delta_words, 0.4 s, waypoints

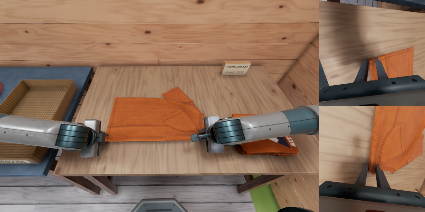R 197 618 321, -1 91 42, -3 -42 91, 26. L -248 618 306, -1 91 42, -3 -42 91, 24. Base. Camera 1440, 0 78 63, 100 0 0

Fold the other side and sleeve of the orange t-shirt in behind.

R right 1 up 8 near 2 tipnear 5 open 21 L up 8 near 3 tipnear 5 open 23 B500500500
